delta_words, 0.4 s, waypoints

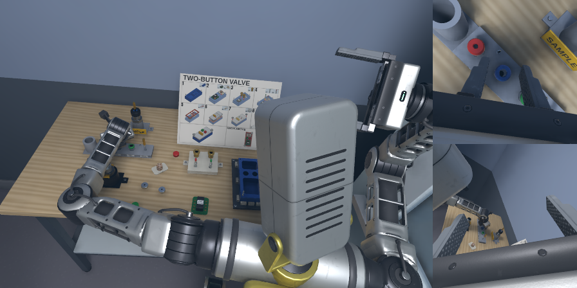R 239 259 409, -96 2 29, 18 -74 65, 110. L -340 799 734, -31 82 47, 84 0 54, 43. Base. Camera 856, 6 73 68, 100 -8 0

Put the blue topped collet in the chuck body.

R right 0 L right 1 down 12 near 1 tipaway 0 close 40 B500500500
